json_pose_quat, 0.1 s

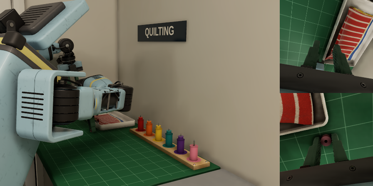R 598 -4 15, 11 -9 -99, -60 -80 1, 23. L 672 149 196, 15 -9 -98, 83 -53 17, 28. Base. Camera -527 -767 418, 90 41 -17, 42 -91 0
{"right": {"position": [0.598, -0.004, 0.015], "rotation": [0.027, 0.947, -0.314, 0.069], "gripper": 0.023}, "left": {"position": [0.672, 0.149, 0.196], "rotation": [0.075, 0.875, 0.476, 0.044], "gripper": 0.028}, "base": [0.000, 0.000, 0.000]}

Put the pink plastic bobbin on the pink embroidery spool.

{"right": {"gripper": 0.014}}
